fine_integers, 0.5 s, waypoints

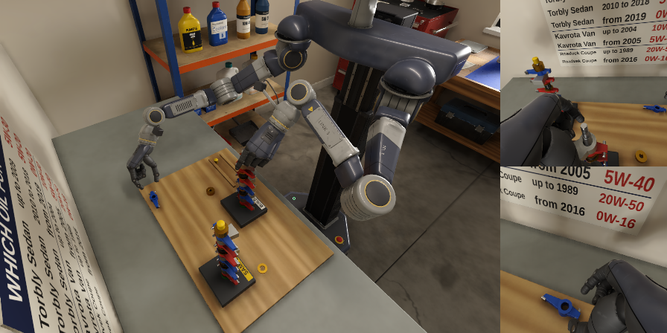R 691 -252 75, 0 47 -88, 100 0 0, 24, tips 15 19 124, 15 74 125, 6 43 74, -10 40 66, -22 40 59. L 457 10 264, 20 -42 -89, -90 -44 0, 41, tips 15 -8 124, 15 -85 125, 7 -44 74, -10 -40 66, -22 -40 59. Base. Camera 792 462 808, -43 -55 -72, -79 61 1
69110,-25223,7453,-19464,-19455,-4830,2437,1498,1950,12416,1519,7433,12537,611,4340,7409,-1024,4047,6600,-2177,3954,5936,45686,1012,26421,24000,-14954,5857,4140,1463,-790,12448,1468,-8506,12549,661,-4356,7424,-968,-4040,6567,-2185,-3994,5898,0,0,0

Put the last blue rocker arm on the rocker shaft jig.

69123,-25194,7506,-19472,-19465,-4826,2454,1516,1978,12419,1512,7421,12535,577,4396,7335,-1029,4047,6598,-2150,3956,5951,45429,1432,26799,18280,-20470,4521,4122,1457,-803,12450,1463,-8521,12548,663,-4362,7366,-968,-4040,6499,-2083,-3891,5973,-5,5,-2
